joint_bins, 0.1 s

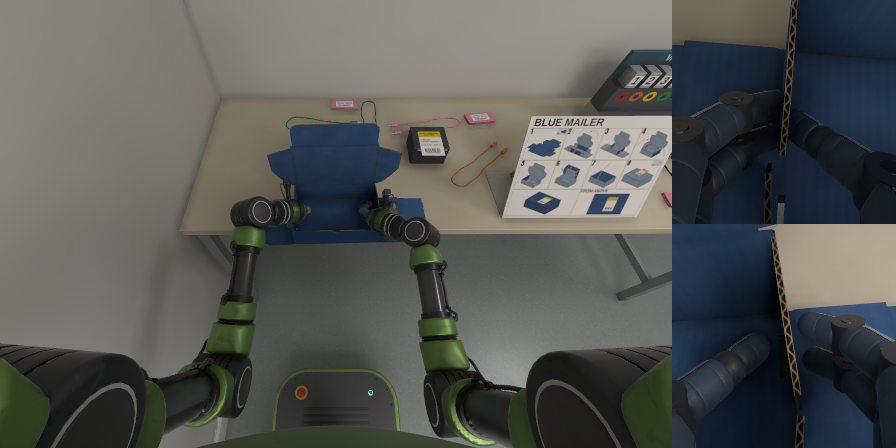R joints -3 -2 100 52 -56 55, 632 -122 837, 82 5 -56, 5 -100 -2, 18, tips 0 -17 145, 12 17 147, -12 18 147. L joints -4 3 104 39 -71 80, 611 123 840, 61 2 -79, 2 -100 -1, 0, tips 0 7 144, 12 -7 145, -12 -7 147. Torso joints 585. Base. Head 0 58. Camera 99 0 1577, 53 0 -85, 0 -100 0

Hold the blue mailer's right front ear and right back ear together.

128 128 128 128 128 128 19 128 128 128 128 126 128 128 126 128 128 128 128 128 128 128 0 128 128 128 128 128 128 128 128 128 128 128 128 128 128 128
